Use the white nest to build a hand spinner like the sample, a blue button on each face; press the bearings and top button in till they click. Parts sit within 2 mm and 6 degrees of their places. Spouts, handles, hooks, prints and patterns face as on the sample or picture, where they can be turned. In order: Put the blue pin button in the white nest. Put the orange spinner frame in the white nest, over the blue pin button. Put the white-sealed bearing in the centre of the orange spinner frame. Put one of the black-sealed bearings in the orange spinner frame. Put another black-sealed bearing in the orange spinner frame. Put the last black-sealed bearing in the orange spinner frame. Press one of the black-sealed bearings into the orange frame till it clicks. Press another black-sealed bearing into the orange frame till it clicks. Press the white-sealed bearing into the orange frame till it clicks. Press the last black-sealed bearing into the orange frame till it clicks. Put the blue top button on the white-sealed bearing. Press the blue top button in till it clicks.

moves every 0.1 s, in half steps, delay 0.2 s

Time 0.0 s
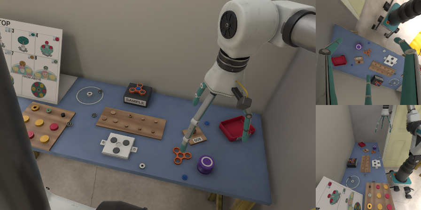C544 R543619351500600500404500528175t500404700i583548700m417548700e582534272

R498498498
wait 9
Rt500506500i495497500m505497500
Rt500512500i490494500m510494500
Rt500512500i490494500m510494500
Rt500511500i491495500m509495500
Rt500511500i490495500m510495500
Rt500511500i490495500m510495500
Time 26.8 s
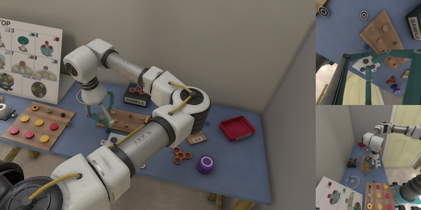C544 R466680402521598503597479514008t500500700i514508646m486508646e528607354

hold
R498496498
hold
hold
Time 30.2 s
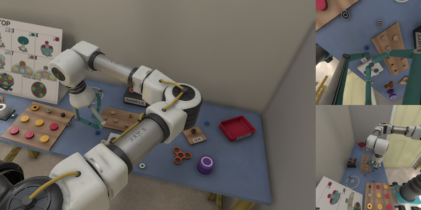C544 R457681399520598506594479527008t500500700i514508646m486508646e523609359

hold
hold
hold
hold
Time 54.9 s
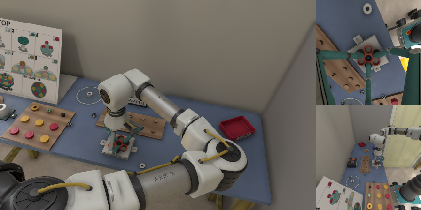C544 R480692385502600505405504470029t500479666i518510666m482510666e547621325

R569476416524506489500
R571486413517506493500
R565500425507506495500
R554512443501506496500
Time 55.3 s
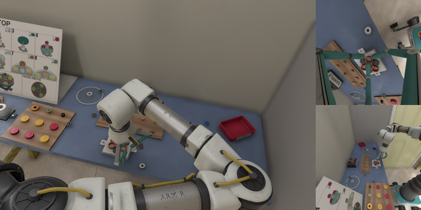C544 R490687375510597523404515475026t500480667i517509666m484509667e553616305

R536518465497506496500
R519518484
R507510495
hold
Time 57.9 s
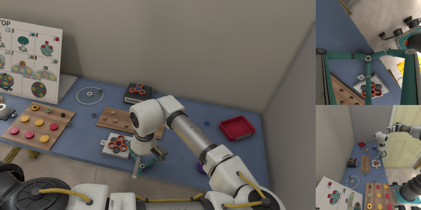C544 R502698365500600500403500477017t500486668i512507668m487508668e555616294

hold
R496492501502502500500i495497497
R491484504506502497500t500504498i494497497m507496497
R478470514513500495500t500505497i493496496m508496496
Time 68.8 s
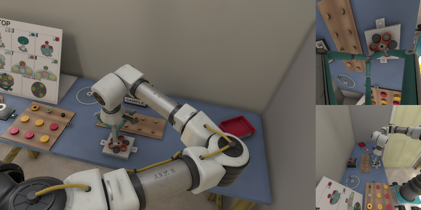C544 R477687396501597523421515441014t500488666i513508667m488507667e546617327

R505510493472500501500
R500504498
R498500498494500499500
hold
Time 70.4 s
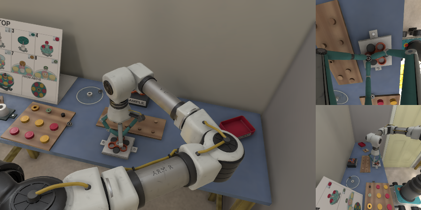C544 R480692392500600503421502439014t500488666i513508667m488507667e545619330

Ri489493494m514493492
hold
hold
Rt500507496i491494496m510495494
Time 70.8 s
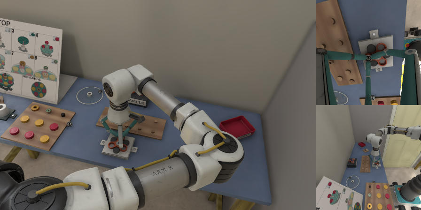C544 R480693392500600503421502439014t500488666i513508667m488507667e545619329

Rt500502499i497498499m504498498
Rt500499500i500501500m499500500
Rt500498500i501501500m499501500
Rt500497500i502501500m498501500
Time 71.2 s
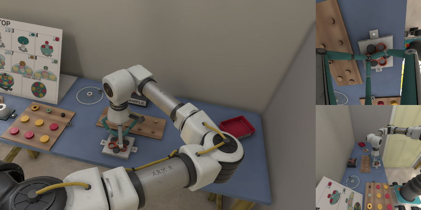C544 R480693392500600503421502439014t500488666i513507668m488507667e545619329

Rt500494500i505502500m496503500
Rt500493501i505503500m494503500
Rt500494501i504502500
hold
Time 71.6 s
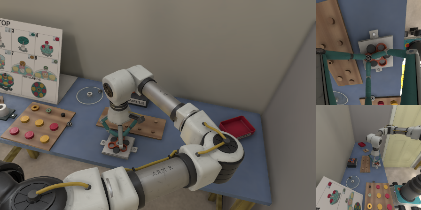C544 R480693392500600503421502439020t500485666i515509668m486508668e545619329

hold
hold
hold
R498490500504500499500i499499500m501500500
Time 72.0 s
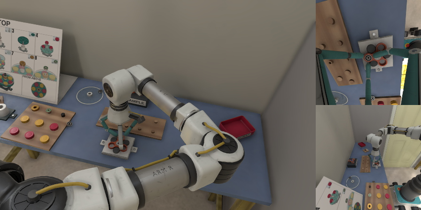C544 R480693392500600503421502439030t500479667i518511668m481511668e545619329

R495482505510500498500t500505498i494497497m506497497
R487472519522500498500t500510494i488493493m512493493
R478466537532500498500t500516491i482490489m518490489e508484490
R467462561540500498500t500499502i501501502m499500502
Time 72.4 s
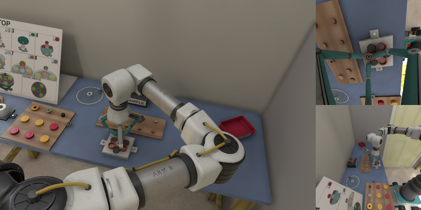C544 R480692393501600506421504439023t500481666i515509666m484509666e545619329

R456464582542500498500t500493506i509505506m492505506
R449470597544500498500m490506507
R445476606542498498500i505503503
R444482610538498499500
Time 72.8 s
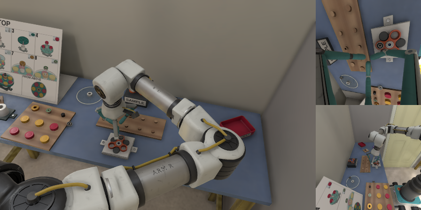C544 R474685408502595531421521442021t500483667i514508666m486508667e543617332

R444486612533500500500t500499500
R444490612e452506568
R444494612507500503500
R444498614490498502500
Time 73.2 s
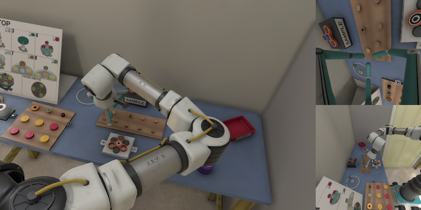C544 R466683426502588547421531447024t500482667i516509668m484509667e539618340

R444504614478498504500
R444510612470500504500
R447516608466500504500
R454522592466500504500
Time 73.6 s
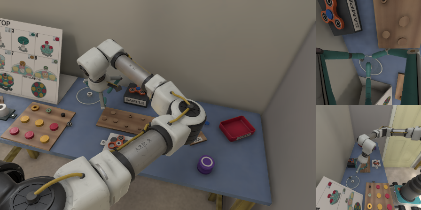C544 R456684447500592539421524444024t500481667i516509668m484509667e521618359

R465526572468498504500
R478526545472500503500
R488522525478500504500
R496512509486500503500
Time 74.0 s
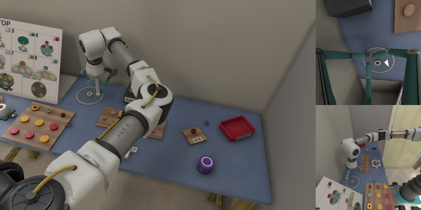C544 R449688459498598522421512440024t500481667i516509668m484509667e506619370

hold
hold
hold
hold
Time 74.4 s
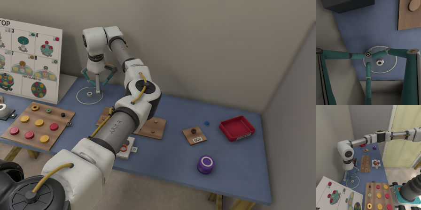C544 R448690461497599514421506439024t500481667i516509668m484509667e497619374

R498518500
R496534503
R494538503
R496528503
R496514501
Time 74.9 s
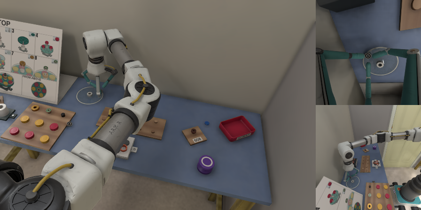C544 R448695461497599513421506439024t500481667i516509668m484509667e497622374

R498508498
R498504498
hold
hold
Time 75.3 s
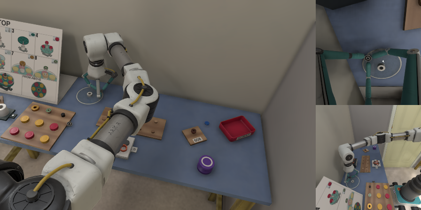C544 R448697461497599514421506439024t500481667i516509668m484509667e496623374

hold
Rt500503500i497498500m502499500
Rt500505500i496497500m504498500
Ri496497500
Rt500505500i495497500m504498500
Rt500502499i497498498m503498498
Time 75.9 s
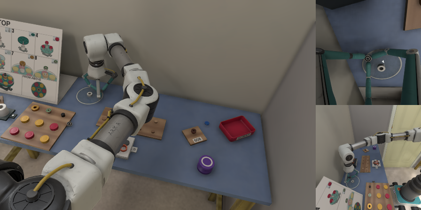C544 R448698461497599514421506439019t500484667i514508668m486508667e496623374

Rt500503498i495498497m505497497
Ri495498496
Rt500503498
Rt500503498i494497497m506497497
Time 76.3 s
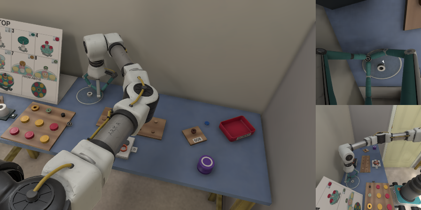C544 R448697461497599514421506439015t500486667i512507668m487507667e496623374

Rt500504498i494497497m507496496
Rt500505497i493496496
Rm508495495
Rt500506497i492495496m509495495
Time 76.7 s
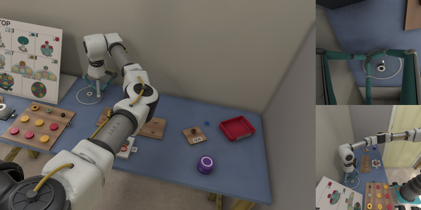C544 R448697461497599514421506439015t500487666i512506667m487507667e496623374

R497494496502500500500t500507497i491495495m510494494
R499488494504500499500t500507496i490495494
R503478485510500498500t500508496i489495494m511493493
R509468470520502498500t500509495m512492492
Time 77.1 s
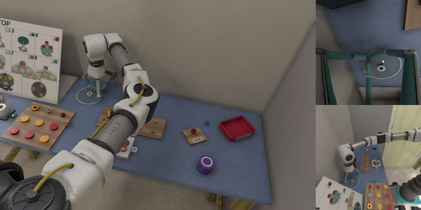C544 R448697461497599514421506439015t500487666i512506667m488508667e496623374

R514460444526500497500i488494494
R521458419530500498500t500510494i488494493m513491491
R528460399530500498500i487493493m514491491
R531466386530500498500t500511493i486493492m515491490
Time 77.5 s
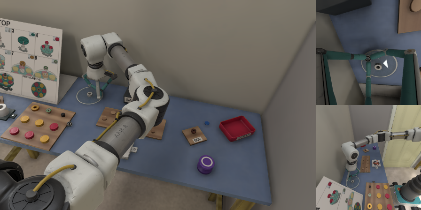C544 R450693458498597523421513440014t500487666i511506667m487507667e506622370

R532472380530500496500
R530478378530500496500t500512493i485492491m516490489e594492407
R530482378524500497500e582490409
R532484378512500498500
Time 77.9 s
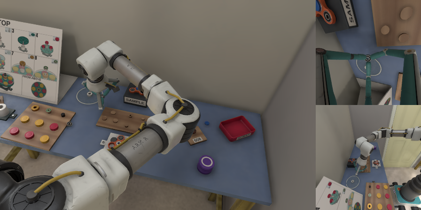C544 R455687441499591541421525444014t500487666i511506666m487508667e525620356

R532486380496500499500
R533490382484500499500
R533494384471500499500i484492491m516489488
R533498382465500500500
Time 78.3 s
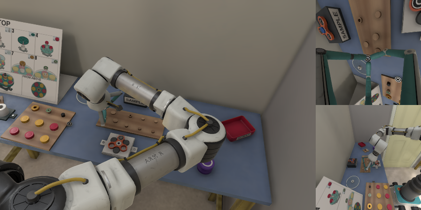C544 R462684419501587549421531447014t500487666i511506666m487508667e540618338

R533504386459500500500e531484449
R532510390457500500500
R527518405457500500500
R520524425457500500500
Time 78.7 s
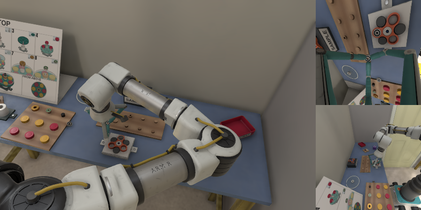C544 R468685398501595531421520442014t500487666i511506666m487507667e545616330

R513526451462500501500
R505522475467500500500
R500514488476500501500
hold
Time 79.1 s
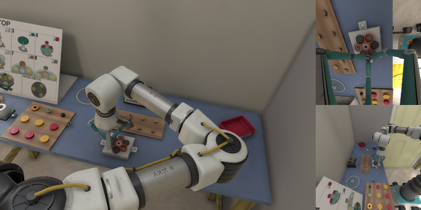C544 R472689385500599511421507439014t500487666i511506666m487507667e545617328

R500500498494500499500
R498498498
hold
hold
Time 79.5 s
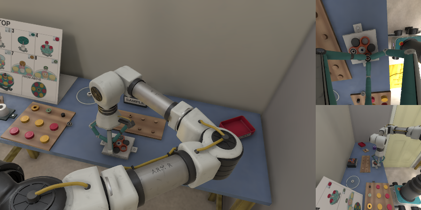C544 R472691383500600500421500439014t500487666i511506666m487507667e544618331

hold
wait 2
R500504498514500499500t500513493i485493492m516488488
R499508496524500499500
R499510496524500499500
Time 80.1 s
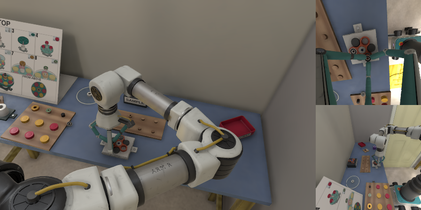C544 R472691383500600500421500439014t500487666i511506666m487507667e544618331

R498508498
hold
R498504500
hold
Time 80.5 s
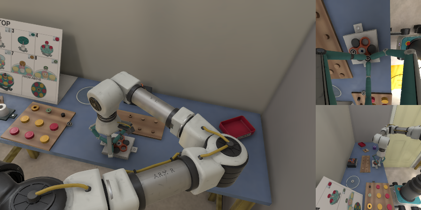C544 R473692384500599512421507439014t500487666i511506666m487507667e546618327

R498500498
hold
hold
Rt500507496i492496496m509493494
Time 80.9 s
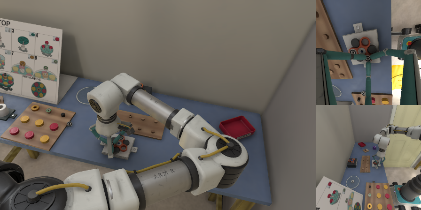C544 R472693384500599512421508439014t500487666i511506666m487507667e546619327

Rt500500499i499500500m501500500
Rt500499500i501500500m499500500
Rt500498500i502501500m499501500
Rt500497500i502501500m498502500
Rt500493501i506504500m495503500
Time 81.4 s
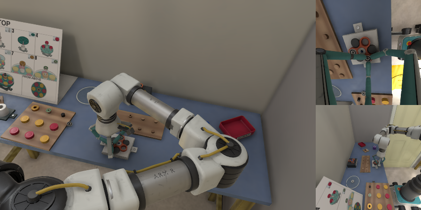C544 R472693384500599512421508439015t500487666i511506667m487507667e546619327

hold
Rt500496501
Ri502501501
hold
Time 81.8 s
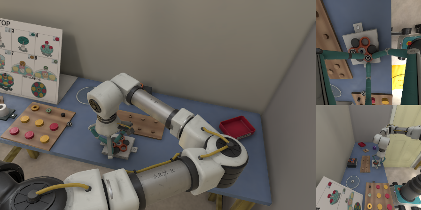C544 R472693384500599512421508439028t500480667i517510667m482510667e546619327

Rm499500500
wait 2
R496492499504500499500
R492484500510500500500
R478472504521500502500
R463464509529500503500
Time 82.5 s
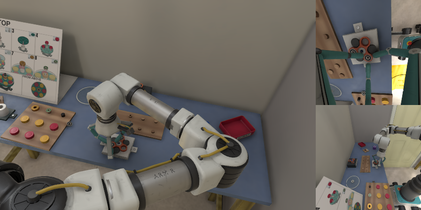C544 R472693384500599513421508439030t500479667i519510668m481511667e546619326

R439462520535500503500e495490515
R418464530537500503500
R403468537536500505500
R396474540534498506500
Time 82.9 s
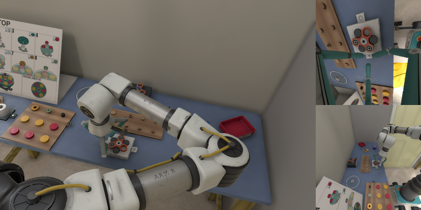C544 R466687387499595530421517441030t500479667i519510668m481511667e546617327

R392480543525498505500
R391486545515498505500e434512592
R393492547503500506500e426510591
R399500546497498507500e427512579
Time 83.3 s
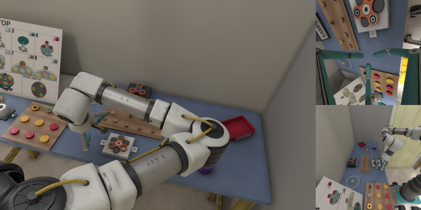C544 R448683396496589546421525445030t500479667i519510668m481511667e539619340

R414510541493498507500e440516558
R431516535491498508500
R456518525491498506500
R477516517493498505500
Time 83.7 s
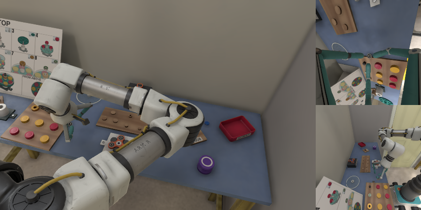C544 R432684403492589544420521444030t500479667i519510668m481511667e526621355

R489510508
hold
hold
hold
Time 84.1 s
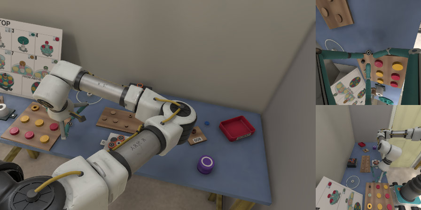C544 R428686406489591541420517442030t500479667i519510668m481511667e522624358

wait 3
R496498501494508503500t500504501i495498500m504498500
R494498503489518504500
R493500505483528507500t500505500i495498500m504498500
R491502508481534508500t500505500i496497500m504498500
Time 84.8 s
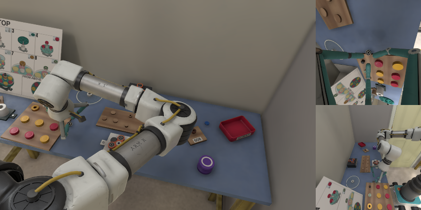C544 R428687406489591540419515444026t500481668i516510668m483510667e522624358

R490504510479536508500t500505500i496497500m504498500
R490504512479538506500t500505500i496497500m504498500
R488506512477538506500t500505500i496497500m504498500
R490506510478538504500t500505500i496498500m504498500
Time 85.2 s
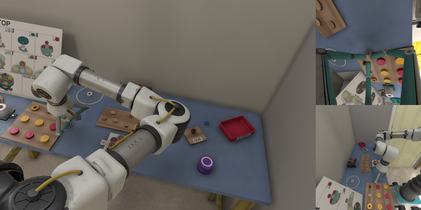C544 R427687407492595531409505459013t500487668i511506668m488507667e518626361

R490508510478540504500t500505500i496498500m504498500
R489508508478540502500t500505500i495498500m504497500
R491510508480540500500t500504500i496497500m504497500
R493510507480540500500t500503500m504497500
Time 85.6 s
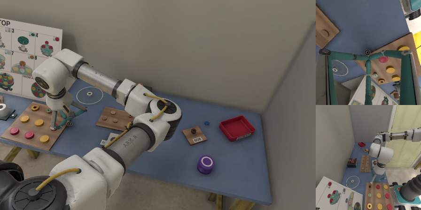C544 R425689409495598518401498484001t500494668i506504668m493504667e511628365

R495510505480540500500t500502498i498498498m501499499
R496508503481540497500t500504497i496497497m503498497
R496506503483534497500m503498497
R496504501487528496500t500504498
